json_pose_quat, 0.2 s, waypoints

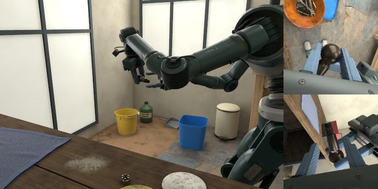R 472 205 161, 49 87 -1, 1 1 100, 46. L 519 207 162, -2 -38 -92, -15 -91 38, 34. Camera 11 1098 382, 47 -84 -28, -87 -49 -1
{"right": {"position": [0.472, 0.205, 0.161], "rotation": [0.178, 0.184, 0.686, 0.681], "gripper": 0.046}, "left": {"position": [0.519, 0.207, 0.162], "rotation": [0.195, 0.978, -0.078, 0.006], "gripper": 0.034}}

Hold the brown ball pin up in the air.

{"right": {"position": [0.484, 0.225, 0.165]}, "left": {"position": [0.519, 0.207, 0.163], "gripper": 0.001}}
